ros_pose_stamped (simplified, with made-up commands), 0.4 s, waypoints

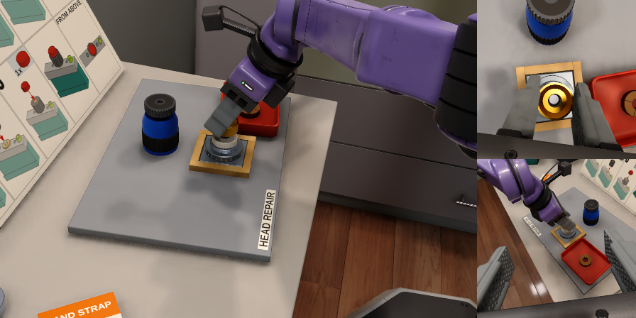R 381 -63 310, 43 75 -50, 87 -49 2, 94. L 514 131 84, 45 -12 -88, -25 -97 0, 34. Base. Camera 415 803 570, 8 -77 -64, -99 -16 6
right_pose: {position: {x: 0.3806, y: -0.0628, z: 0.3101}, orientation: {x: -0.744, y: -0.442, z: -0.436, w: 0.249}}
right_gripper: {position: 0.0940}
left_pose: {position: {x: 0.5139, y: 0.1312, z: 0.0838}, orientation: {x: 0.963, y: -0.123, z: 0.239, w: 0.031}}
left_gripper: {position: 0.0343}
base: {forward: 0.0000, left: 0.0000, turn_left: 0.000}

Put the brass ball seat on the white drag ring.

right_pose: {position: {x: 0.3805, y: -0.0628, z: 0.3101}, orientation: {x: -0.743, y: -0.442, z: -0.436, w: 0.249}}
left_pose: {position: {x: 0.5136, y: 0.1310, z: 0.0732}, orientation: {x: 0.963, y: -0.124, z: 0.239, w: 0.031}}
left_gripper: {position: 0.0242}
base: {forward: -0.0002, left: 0.0000, turn_left: 0.000}
